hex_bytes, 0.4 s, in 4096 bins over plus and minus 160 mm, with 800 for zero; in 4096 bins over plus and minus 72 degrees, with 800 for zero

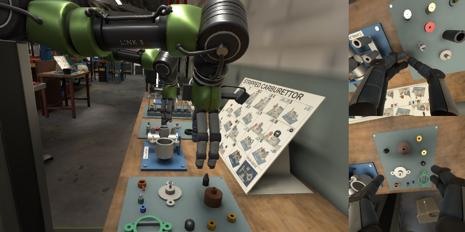R 66 184 399, 0 100 0, 7 0 -100, 99, tips 0 -59 145, 12 57 147, -12 57 147. L -11 249 802, -2 100 -2, 28 2 96, 0, tips 0 10 145, 12 -9 147, -12 -4 145. Base. Camera 331, 2 28 96, 100 -6 0

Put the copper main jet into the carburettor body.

80080080080080080036880080080080080080080080080089642579E82D8218B4FFF800800800800800800800800800800800800
